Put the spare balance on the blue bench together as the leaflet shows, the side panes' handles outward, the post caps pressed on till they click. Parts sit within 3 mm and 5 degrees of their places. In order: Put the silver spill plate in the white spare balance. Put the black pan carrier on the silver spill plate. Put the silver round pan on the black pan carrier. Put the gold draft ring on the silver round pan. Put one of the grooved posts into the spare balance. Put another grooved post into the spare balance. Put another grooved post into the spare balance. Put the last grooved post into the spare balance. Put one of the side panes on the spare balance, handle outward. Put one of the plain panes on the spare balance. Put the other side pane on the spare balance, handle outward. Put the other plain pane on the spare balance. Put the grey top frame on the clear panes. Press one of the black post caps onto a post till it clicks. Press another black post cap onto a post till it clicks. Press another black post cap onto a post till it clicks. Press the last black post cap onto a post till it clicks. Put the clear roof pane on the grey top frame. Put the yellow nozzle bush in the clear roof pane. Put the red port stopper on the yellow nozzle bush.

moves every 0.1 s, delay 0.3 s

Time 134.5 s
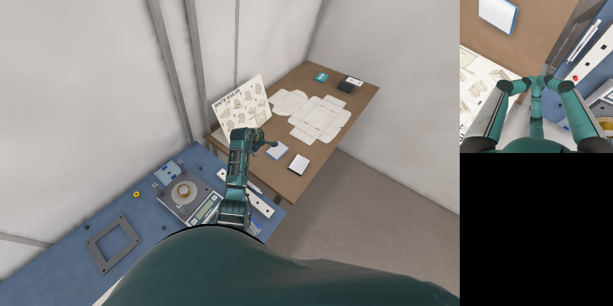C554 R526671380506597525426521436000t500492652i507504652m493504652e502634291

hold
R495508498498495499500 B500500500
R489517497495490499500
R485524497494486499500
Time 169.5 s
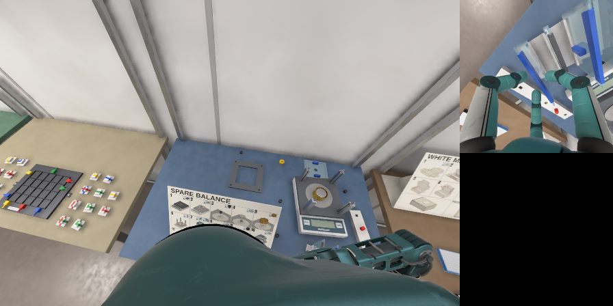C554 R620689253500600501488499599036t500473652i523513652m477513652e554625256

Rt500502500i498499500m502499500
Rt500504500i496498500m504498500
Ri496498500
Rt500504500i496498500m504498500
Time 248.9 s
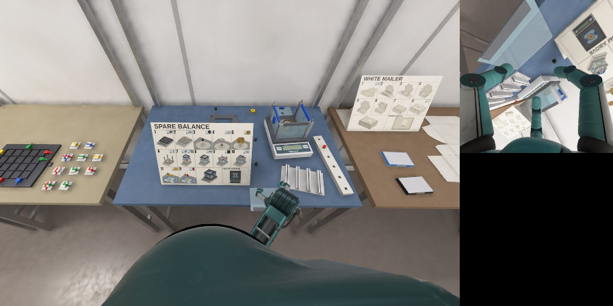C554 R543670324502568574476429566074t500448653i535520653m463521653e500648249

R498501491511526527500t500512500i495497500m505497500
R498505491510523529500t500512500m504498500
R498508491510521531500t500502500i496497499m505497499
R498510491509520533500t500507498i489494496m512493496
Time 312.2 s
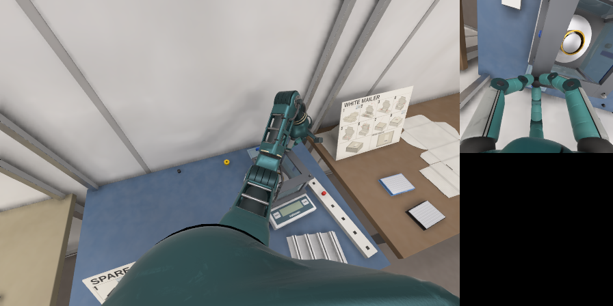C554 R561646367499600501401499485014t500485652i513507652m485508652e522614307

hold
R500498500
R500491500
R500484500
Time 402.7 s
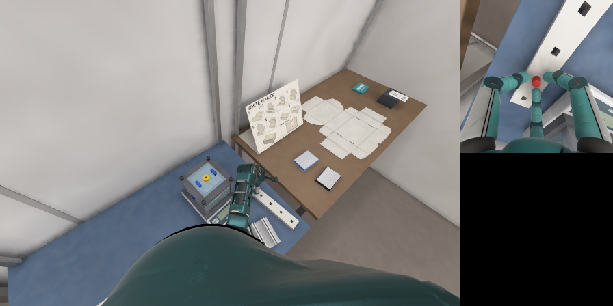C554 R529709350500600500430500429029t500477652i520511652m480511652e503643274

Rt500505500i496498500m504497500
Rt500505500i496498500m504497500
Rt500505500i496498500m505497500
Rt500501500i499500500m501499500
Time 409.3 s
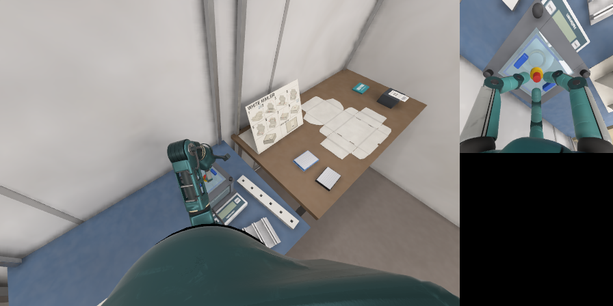C554 R474661342500600500449500414028t500478652i520511652m481511653e484641276

hold
R505484504t500494500i505503500m495503500
R511467510t500489500i509505500m490506500
R518457517t500484500i513508500m486508500
R522457520t500484500i515508500m485509500
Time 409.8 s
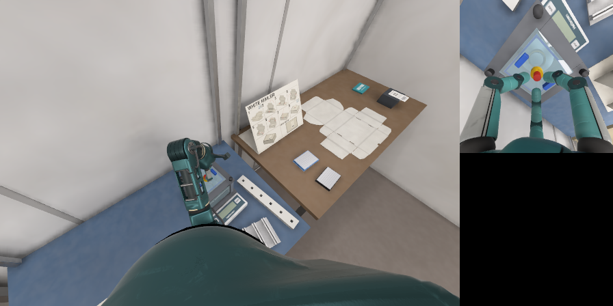C554 R475660342500600499449500414028t500478652i520511652m481511653e484641276

R521463519
R516472515
R508484508
R502494502
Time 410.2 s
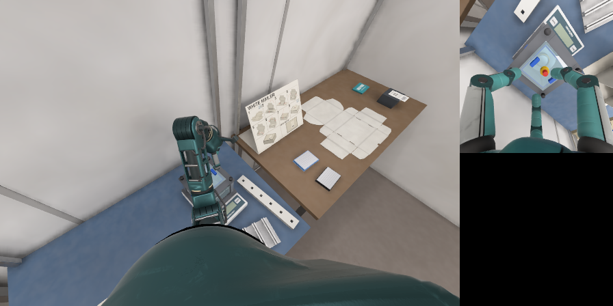C554 R482643349500600500449500414063t500459652i534520653m466520653e484634289

R500499499
hold
hold
hold
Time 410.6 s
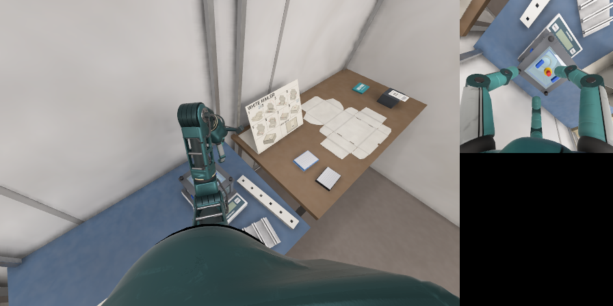C554 R485637352500600499449499414071t500457652i538522652m462522653e485630296

hold
hold
hold
hold
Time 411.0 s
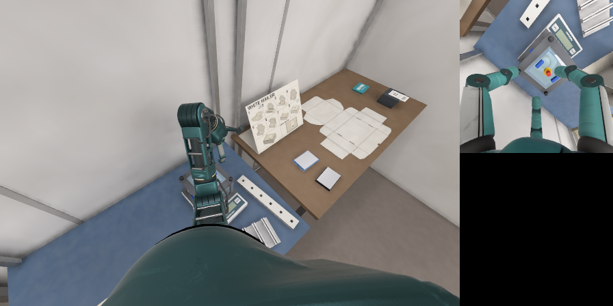C554 R486637352500600499449500414071t500457652i538522652m462522653e485630296

hold
hold
hold
hold
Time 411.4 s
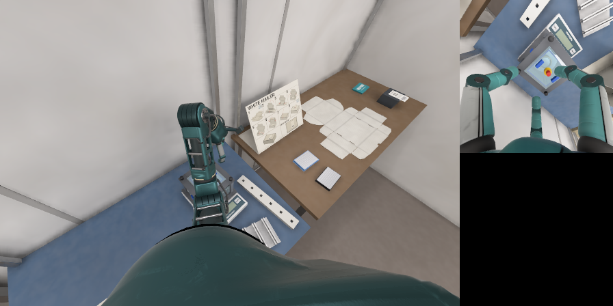C554 R486637352500600499449500414071t500457652i538522652m462522653e485630296

hold
hold
hold
hold
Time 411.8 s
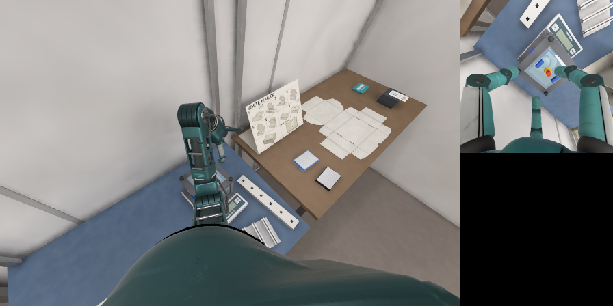C554 R485637352500600499449500414071t500457652i538522652m462522653e485630296

done
